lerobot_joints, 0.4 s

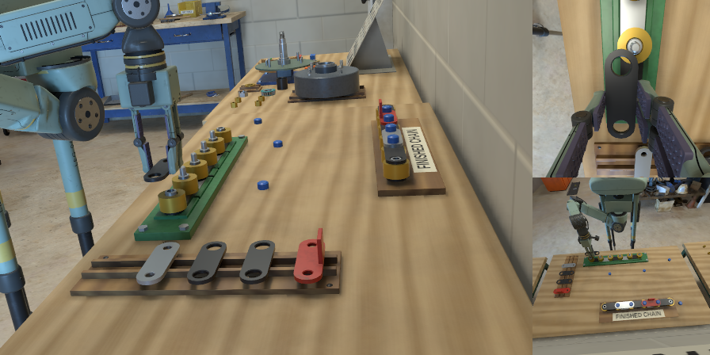R joints 103 111 -65 124 -59 98 -68, 513 -193 102, 0 -1 -100, 99 11 0, 34. Torso joints 581. Base. Camera 933 -1031 380, -26 90 -33, 96 25 -9
{"j1.pos": 102.5, "j2.pos": 110.7, "j3.pos": -64.8, "j4.pos": 123.6, "j5.pos": -59.2, "j6.pos": 98.0, "j7.pos": -68.4, "grip.pos": 29, "t1.pos": 581.1, "forward.pos": 0.0, "left.pos": 0.0, "turn_left.pos": 0.0}

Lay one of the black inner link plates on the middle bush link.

{"j1.pos": 90.7, "j2.pos": 111.8, "j3.pos": -58.7, "j4.pos": 129.6, "j5.pos": -53.1, "j6.pos": 97.6, "j7.pos": -48.6, "grip.pos": 19, "t1.pos": 581.7, "forward.pos": 0.0, "left.pos": 0.0, "turn_left.pos": 0.0}
